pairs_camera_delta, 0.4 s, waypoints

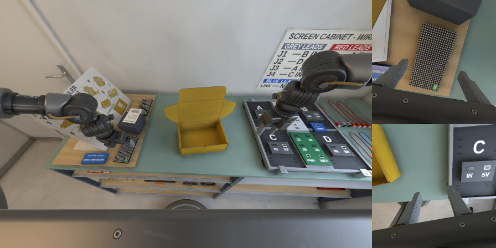R 356 34 554, 0 62 79, 99 -10 8, 50. L -326 103 639, 1 47 88, 100 6 -4, 98. Base. Head 0 52. Camera 648, 0 -62 -79

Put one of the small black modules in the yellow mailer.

R: position x=+0 y=+0 z=+0 | L: position x=-4 y=+26 z=+42 rotation rx=+0.0 ry=+1.5 rz=+2.0 | base forward=+0 left=+0 turn_left=+0.0
